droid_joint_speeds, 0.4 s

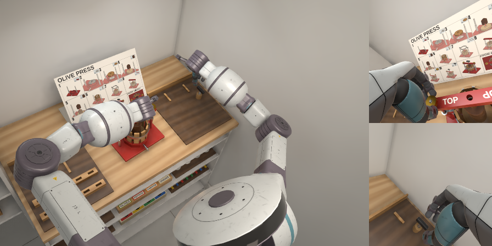R joints 59 57 -40 84 30 -99 82, 729 -612 183, 0 1 -100, 29 -96 -1, 31, tips 21 32 153, 34 84 155, 9 84 155. L joints 106 10 -107 95 60 -87 113, 688 -127 196, 0 0 -100, -91 -41 0, 20, tips 21 -37 153, 34 -78 155, 9 -76 154. Torso joints 558. Base. Camera -51 316 1430, 39 -45 -80, -60 -79 15

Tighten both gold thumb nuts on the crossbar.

[-0.03, -0.18, 0.02, -0.46, -0.18, -0.01, 0.34, 0.74, 0.000, 0.000, 0.000, 0.000, 0.000, 0.000, 0.000, 0.000, 0.000, 0.02, 0.16, -0.02, 0.15, -0.16, 0.40, -0.53, 0.97, 0.000, 0.000, 0.000, 0.000, 0.000, 0.000, 0.000, 0.000, 0.000, 0.000, 0.000, 0.000, 0.000]
